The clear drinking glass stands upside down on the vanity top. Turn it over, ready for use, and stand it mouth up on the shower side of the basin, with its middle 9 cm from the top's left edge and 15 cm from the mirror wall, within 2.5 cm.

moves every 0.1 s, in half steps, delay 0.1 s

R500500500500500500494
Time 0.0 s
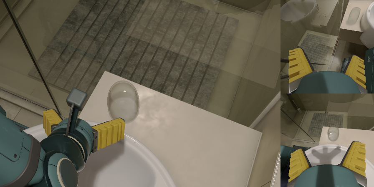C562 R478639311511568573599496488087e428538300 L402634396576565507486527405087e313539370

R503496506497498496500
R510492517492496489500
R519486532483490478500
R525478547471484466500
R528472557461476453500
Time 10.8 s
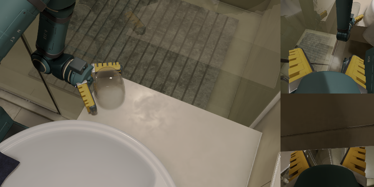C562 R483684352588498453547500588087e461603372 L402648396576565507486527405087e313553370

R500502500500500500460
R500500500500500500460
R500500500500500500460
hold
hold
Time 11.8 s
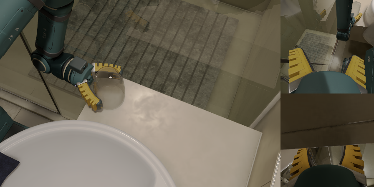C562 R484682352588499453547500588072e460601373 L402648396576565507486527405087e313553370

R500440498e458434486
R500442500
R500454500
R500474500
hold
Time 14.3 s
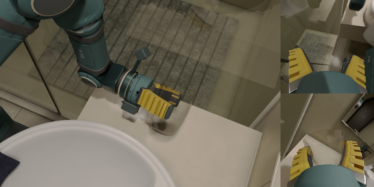C562 R523663331590501457469434432072e468580340 L402648396576565507486527405087e313553370

R562512469582498462500
R553520472572498466500
R543530478553498476500
R532536483534498485500
R521540489e531538488
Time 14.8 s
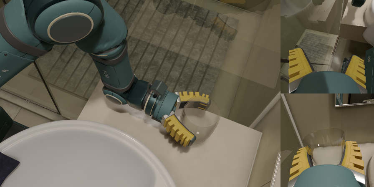C562 R537668324591501459459495409072e475584333 L402648396576565507486527405087e313553370

R511538494506500497500e530536484
R506534497e524532487
R502526498e519524491
R500520500e513518494
R500514500e511514494
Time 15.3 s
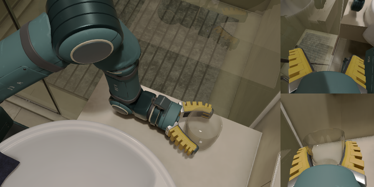C562 R539677323591501459459500409072e482593330 L402648396576565507486527405087e313553370

R500514500e510514497
R500512500e508510497
hold
hold
hold
R498508502500500502511
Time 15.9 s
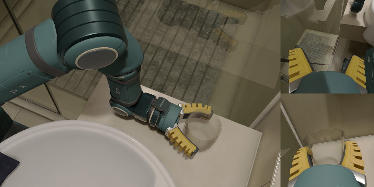C562 R539678323591501459459500409072e484595329 L402648396576565507486527405087e314553370

hold
hold
hold
R494496501
R481490507500500502500
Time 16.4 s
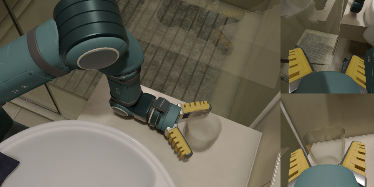C562 R539680323591502459459500409087e484596329 L402648396576565507486527405087e314553370

R462484517503500508500
R443478526508500517500
R430466532514500526500
R426452535515500532500
R430438532515500534500
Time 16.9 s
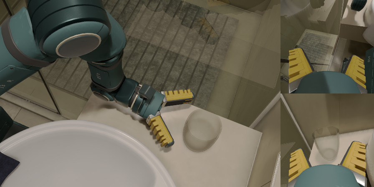C562 R526673329590518460459500409087e477586327 L402648396576565507486527405087e314553370

R439430529515500536500
R453432523517500536500
R466440515517502534500
R479458509512500527500
R493482505506500513500
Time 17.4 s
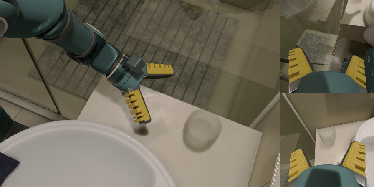C562 R513657334580548464459500409087e455563314 L402648396576565507486527405087e314553370

hold
R502500502
hold
hold
R500500500
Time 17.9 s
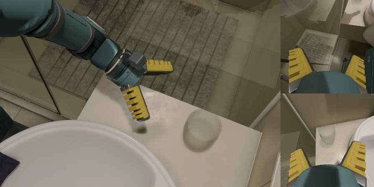C562 R513656335578551465459500409087e451561311 L402648396576565507486527405087e314553370

hold
hold
hold
hold
hold
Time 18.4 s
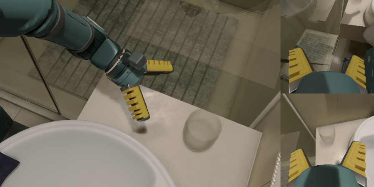C562 R513656335578551465459500409087e451561311 L402648396576565507486527405087e314553370

hold
hold
hold
hold
hold
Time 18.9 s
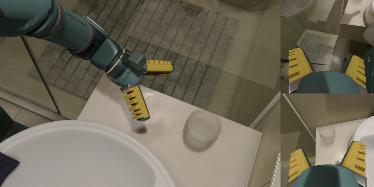C562 R513656335578551465459500409087e451561311 L402648396576565507486527405087e314553370

done
